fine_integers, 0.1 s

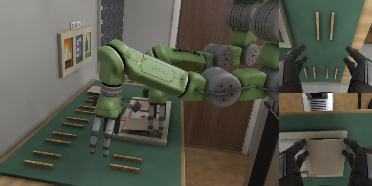R 381 93 65, -8 1 -100, 2 100 0, 97, tips 18 -57 147, 18 55 147, -18 55 147, -18 -57 147. L 522 302 96, 7 0 -100, 0 100 0, 108, tips 18 62 147, 18 -61 147, -18 -62 147, -18 62 147. Base. Camera 352 924 489, 12 -93 -35, -99 -15 7
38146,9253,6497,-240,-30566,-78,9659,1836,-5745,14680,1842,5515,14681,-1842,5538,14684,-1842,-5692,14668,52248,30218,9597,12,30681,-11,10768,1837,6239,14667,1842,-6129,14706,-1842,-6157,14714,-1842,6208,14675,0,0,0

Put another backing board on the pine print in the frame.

38182,9208,6416,-246,-30543,14,8193,1836,-5393,14787,1842,4933,14746,-1842,4949,14745,-1842,-4928,14750,52248,30211,9600,13,30681,0,10741,1837,6232,14671,1842,-6161,14699,-1842,-6124,14704,-1842,6238,14669,11,-6,-1
